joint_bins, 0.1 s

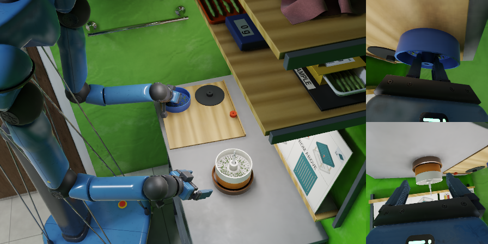R joints 4 -4 110 38 -75 -51, 520 -118 135, 51 55 -66, -73 68 0, 94. L joints 10 -17 108 -39 -73 69, 369 400 38, 20 64 -74, -95 30 0, 29. Torso joints 728. Base. Camera 599 -849 1258, -11 67 -74, 99 12 -4

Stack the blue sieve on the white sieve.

128 128 128 128 128 128 255 128 128 133 129 124 126 4 128 128 128 128
